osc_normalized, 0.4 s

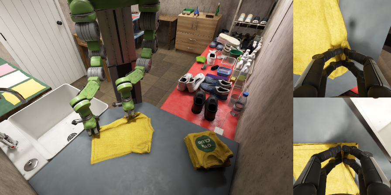R 460 -336 883, 0 0 -100, -99 12 0, 0, tips 19 -8 144, 18 7 144, -18 8 144, -18 -8 144. L 438 -104 906, 0 0 -100, -99 15 0, 0, tips 18 9 145, 18 -6 144, -18 -4 143, -18 5 143. Base. Camera 1034 -189 1621, -68 24 -69, 37 93 -5

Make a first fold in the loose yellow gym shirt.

[0.000, 0.000, 0.000, 0.000, 0.000, 0.000, 0.99, 0.000, 0.000, 0.000, 0.000, 0.000, 0.000, 0.000, 0.000, 0.000, 0.000, 0.000, 0.000, 0.143, -0.022, -0.005, -0.002, 0.002, -0.123, 1.00, 0.000, 0.000, 0.000, 0.000, 0.000, 0.000, 0.000, 0.000, 0.000, 0.000, 0.000, 0.000, 0.000, 0.000, 0.000]
